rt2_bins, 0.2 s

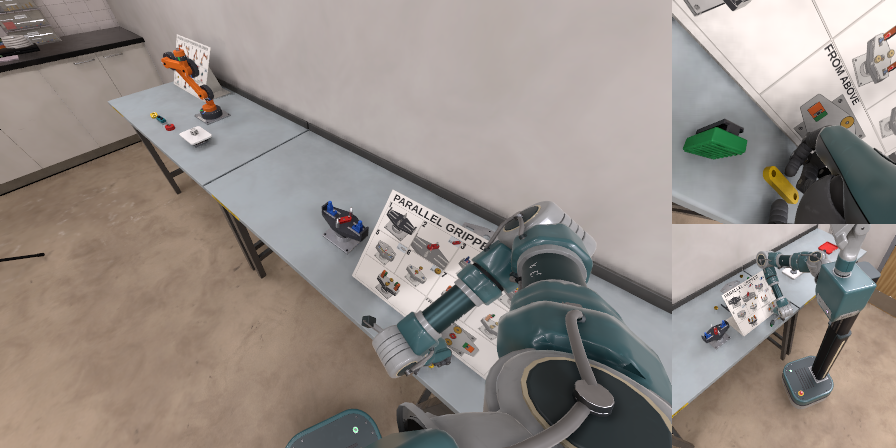R 184 -298 798, -34 -10 -93, 32 -95 -2, 14, tips 18 26 106, 17 67 107, 6 44 74, -10 40 66, -21 39 60. Base. Camera 124 -32 1514, 61 -23 -76, -36 -93 0

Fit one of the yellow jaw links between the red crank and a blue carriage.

0 128 128 128 128 128 128 231 128 132 129 129 123 128 128 128 128 128 128 128 128 128 128 128 128 128
